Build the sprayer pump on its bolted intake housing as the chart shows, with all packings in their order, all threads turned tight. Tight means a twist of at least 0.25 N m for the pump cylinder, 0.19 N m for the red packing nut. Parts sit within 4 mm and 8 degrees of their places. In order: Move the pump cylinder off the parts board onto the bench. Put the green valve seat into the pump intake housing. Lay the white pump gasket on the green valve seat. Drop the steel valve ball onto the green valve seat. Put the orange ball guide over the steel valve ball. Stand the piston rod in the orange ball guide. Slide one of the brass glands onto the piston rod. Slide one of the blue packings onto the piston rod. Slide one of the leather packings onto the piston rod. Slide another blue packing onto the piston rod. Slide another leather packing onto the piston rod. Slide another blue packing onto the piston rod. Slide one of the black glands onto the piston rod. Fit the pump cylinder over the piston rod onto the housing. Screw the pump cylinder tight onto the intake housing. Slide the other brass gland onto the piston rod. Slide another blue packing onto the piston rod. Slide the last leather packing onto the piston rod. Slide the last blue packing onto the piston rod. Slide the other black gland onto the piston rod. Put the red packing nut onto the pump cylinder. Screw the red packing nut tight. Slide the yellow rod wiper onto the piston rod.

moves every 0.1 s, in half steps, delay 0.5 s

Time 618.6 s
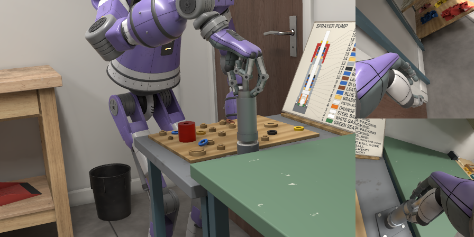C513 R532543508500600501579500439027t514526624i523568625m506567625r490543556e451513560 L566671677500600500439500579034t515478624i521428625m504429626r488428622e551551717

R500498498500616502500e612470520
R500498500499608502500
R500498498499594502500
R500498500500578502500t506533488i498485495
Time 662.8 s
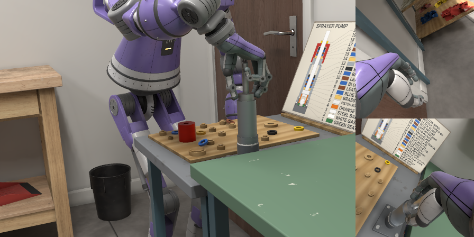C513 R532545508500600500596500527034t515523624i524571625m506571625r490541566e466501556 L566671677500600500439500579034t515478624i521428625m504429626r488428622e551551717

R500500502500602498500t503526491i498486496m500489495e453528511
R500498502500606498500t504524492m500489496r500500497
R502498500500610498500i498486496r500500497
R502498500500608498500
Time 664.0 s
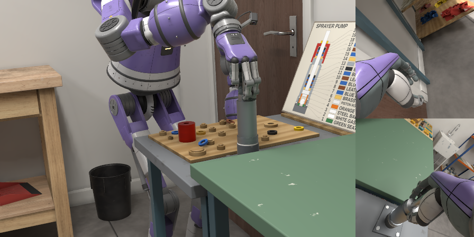C513 R532545508500600500502500400027t514526624i525568625m506568624r490541559e464512560 L566671677500600500439500579034t515478624i521428625m504429626r488428622e551551717

R500498500500546502500
Rt509526492r500501500
hold
hold
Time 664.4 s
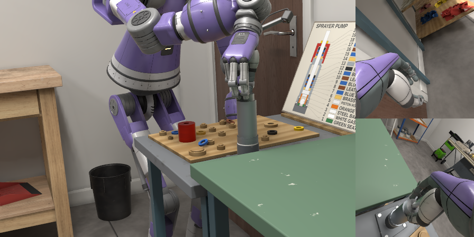C513 R533546508501600500435501424027t512525624i524567625m506567624r490542557e486507565 L566671677500600500439500579034t515478624i521428625m504429626r488428622e551551717

R500500500500500500500
hold
Rt510526492
hold
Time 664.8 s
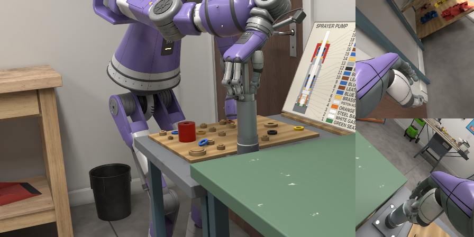C513 R533545508500600500417500445027t512525624i525567625m506567624r490543556e493502567 L566671677500600500439500579034t515478624i521428625m504429626r488428622e551551717

Rt508520495i498491498m499492498
R500498498502494501500t502507498i499497499m500497499
R500498498502480501500t499499500i500501500m500501500
R500498498500452500500t500499500
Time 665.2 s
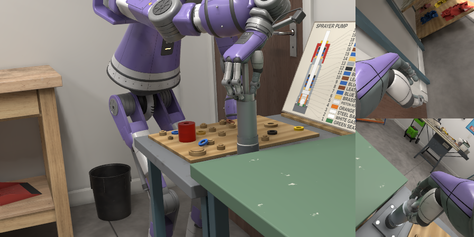C513 R533546508501600499417500445027t512526624i525567625m506567624r490543556e493503567 L566671677500600500439500579034t515478624i521428625m504429626r488428622e551551717

R500498498500422500500t500499500i500502500m500502500
R498500500502402501500t500499500i500503500m500502500
R497502503502394501500t499498500i500503500m500503500e389524474
R499502502502388501500t499499499m500501500
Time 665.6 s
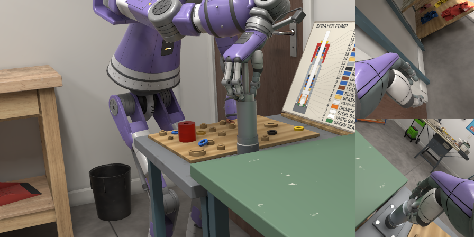C513 R533545508500600500420500440029t512524624i525568625m506568625r490543556e491504566 L566671677500600500439500579034t515478624i521428625m504429626r488428622e551551717

R499502502502390501500
R500502502502388500500t500499500r500499502
R500500502502388500500t502500500i500501500m500501500r500499505
R500498500502388500500i499501500r500499505
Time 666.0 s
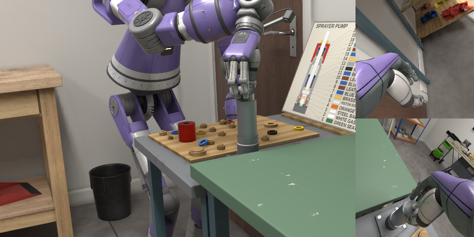C513 R533545508500600499463499407034t513521624i525570625m506570625r490543556e471512561 L566671677500600500439500579034t515478624i521428625m504429626r488428622e551551717

R500500498502390500500t502501500r500499505
R500498498501394498500r500499505e493472489
R500498498501398498500r500498504
R500498498501402498500r500499503
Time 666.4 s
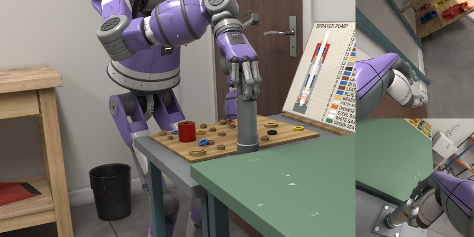C513 R532545508499600499540500408037t512520624i525572625m506571625r490543557e453512559 L566671677500600500439500579034t515478624i521428625m504429626r488428622e551551717

R502500500502412500500
R504498499502416500500
R502498501500440500500
R500498502500470500500
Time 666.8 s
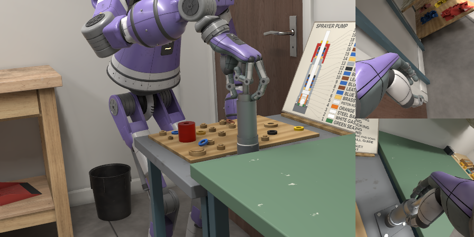C513 R532545508499600499593501462037t514521624i524573625m506572625r490541564e451507557 L566671677500600500439500579034t515478624i521428625m504429626r488428622e551551717

R498500500
hold
hold
R500500498500504500500t501504500i500495500m500496500
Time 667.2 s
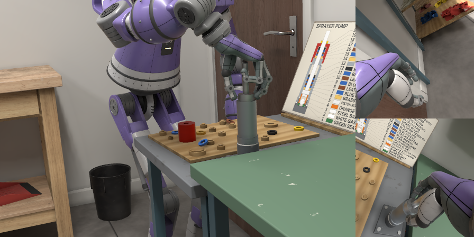C513 R533545508500600500596500527037t514521624i524573625m506572625r490540566e467500556 L566671677500600500439500579034t515478624i521428625m504429626r488428622e551551717

R500500498500510500500
R500500500500516500500i500495500m500496500
R500500500500522500500t500500501i499500500m500501500
R498502499500544500500t501508499i499496499m500496499r500500499
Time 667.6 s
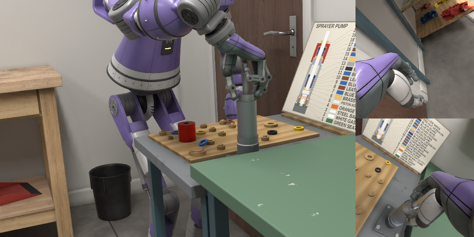C513 R532545508500600500595500530037t514521624i524573625m506572625r490540566e469499557 L566671677500600500439500579034t515478624i521428625m504429626r488428622e551551717

R498502499498574500500t502518495i499491498m500492497r500500497e418530500
R498502500500596498500t502522494i499488497m500489497e419536505
R500500502500600498500t503522493i498486496m499489496r500500497
R500500502500606498500t506521494r500500497
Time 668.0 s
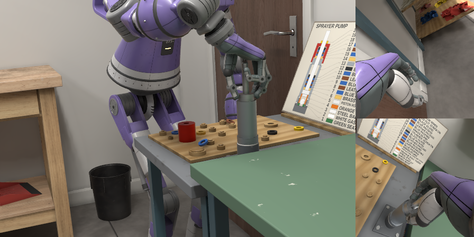C513 R533545508499600500598500522031t515523624i524569625m506569625r490540566e464502556 L566671677500600500439500579034t515478624i521428625m504429626r488428622e551551717

R502500501500606500500t510520494
R500498500500594498500t514521494r500500497
R503498503500572498500i497487496r500501497
R505498505500548500500t516520494i497486496m500495498
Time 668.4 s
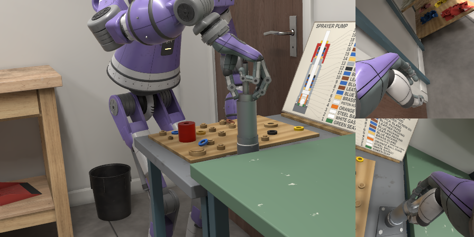C513 R532545508499600500592501460026t509527623i525569625m506568625r490540563e450508558 L566671677500600500439500579034t515478624i521428625m504429626r488428622e551551717

R510498506500538500500t516519494i498485496m500497499r500501497
R512498507500536500500
R512498507500536500500
R512498505500536500500t518518494m501500500r500501499
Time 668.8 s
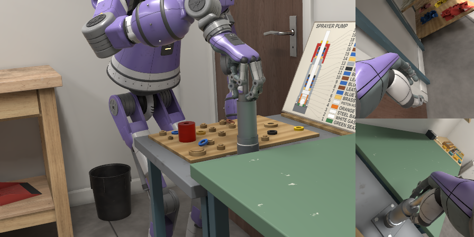C513 R531546507500600500553500415022t507529623i524568625m505563623r490541560e451511559 L566671677500600500439500579034t515478624i521428625m504429626r488428622e551551717

R502500501500498500500
Rt519517494m500498499
Rt518517494
Rt514516494
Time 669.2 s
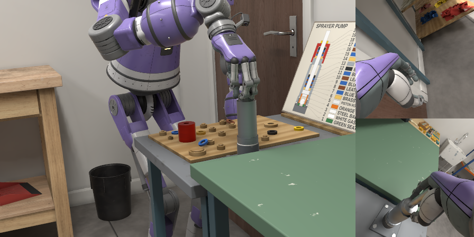C513 R531546507500600499525499403019t507531622i524568625m505561622r490542556e456512559 L566671677500600500439500579034t515478624i521428625m504429626r488428622e551551717

hold
Rt514519493i498486495m500499499
R512500505502508500500t515524491i498484494m500496499
R512500507502522500500i498483494m500496499
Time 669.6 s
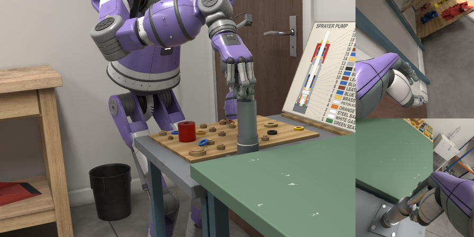C513 R529546507500600499525499403017t512531622i523567625m506559622r490543556e455512559 L565670677500600500439500579034t515478624i521428625m504429626r488428622e551551717

R512498507500532500500
R515498509500532500500
R516498506502522500500
Ri498483494
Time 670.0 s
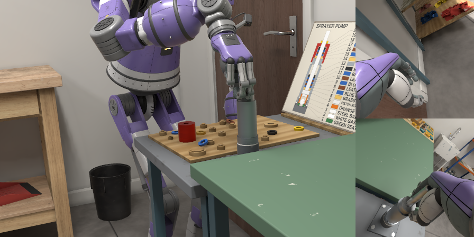C513 R529546507500600499523499403016t512531622i523566625m506558621r490543556e455512559 L566670677500600500439500579034t515478624i521428625m504429626r488428622e551551717

Rt517521491
Ri498482494
R516498506500500498500
R516498506500510498500t517520491
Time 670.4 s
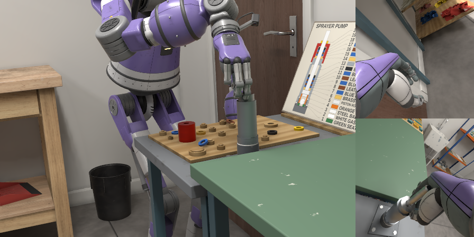C513 R529546507499600499504499400012t511534622i523566625m506555620r490543556e460513560 L566671677500600500439500579034t515478624i521428625m504429626r488428622e551551717

R516498508502520500500t518520491
R518498508502528500500t506520492i498487496
R520498507501530498500t506525490i498482495m500494499
R518498508500520498500
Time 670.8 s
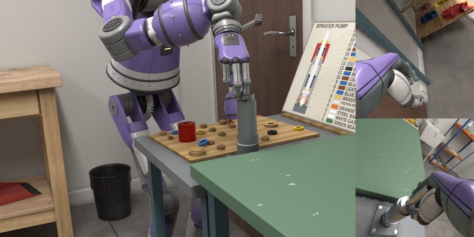C513 R529546507499600499501499400011t511534622i523566625m506555620r490543556e460513560 L566670677500600500439500579034t515478624i521428625m504429626r488428622e551551717

R516498506500508500500t510523491i498480494m500494499
Rt511522491i498478493m500494498
R516498504t511522491
hold
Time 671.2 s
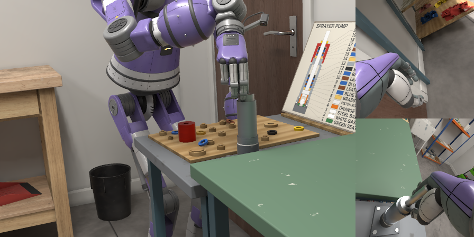C513 R529546508500600499479499402004t507540620i523566625m506553620r490543556e465513561 L566671677500600500439500579034t515478624i521428625m504429626r488428622e551551717

R516500506502506500500t511524490i497477493m499493497
R516500508504520499500
R517500510504528499500e538490505
R519502512502528500500t511524489i494476492m500490496e538488505
R517502510502518500500i494476491
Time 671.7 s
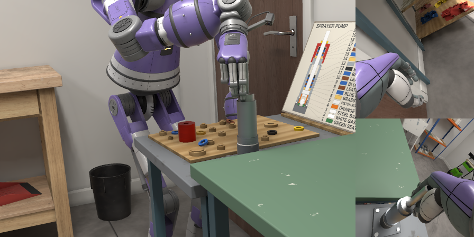C513 R529546508499600498477498403002t507541621i524564626m506552621r490543556e466513561 L566670677500600500439500579034t515478624i521428625m504429626r488428622e551551717

R517500510t512524489m499489495
Rt512524489i495475491m498488494
Rm498487494
hold
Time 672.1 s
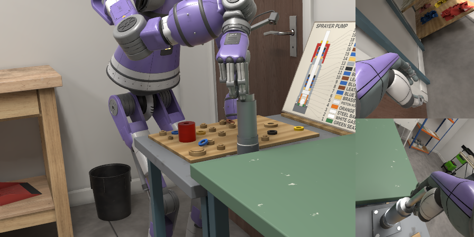C513 R529545508499600499459499409000t506543621i526563627m506553622r490543556e472512561 L566670677500600500439500579034t515478624i521428625m504429626r488428622e551551717

R516500508502506500500t512524488i499474490
R519500510502520500500
R521500511502526500500t511524488m498486493
R526500514504526499500i489479491
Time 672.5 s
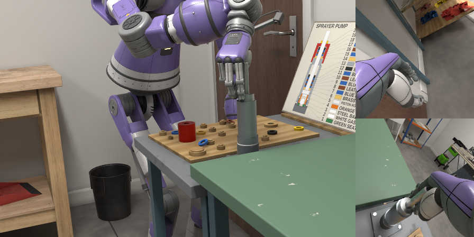C513 R529545508499600499455499411000t506544621i521563627m507554623r490543556e473512562 L566670677500600500439500579034t515478624i521428625m504429626r488428622e551551717

R526500514503516497500i488481492
Ri489479492
R520500514t512522489i493476490m496483491
R518500514502496500500i494475490
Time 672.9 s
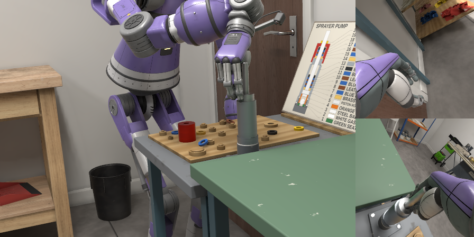C513 R528546508498600499445498416000t509545621i532559626m507554624r490543556e477511563 L565670677500600500439500579034t515478624i521428625m504429626r488428622e551551717

R519500512
Ri495478492
R526500506504494499500t510515493i495479492m497486492r500500501
R537498499503492497500t509498500i498492496m498498497r500499505
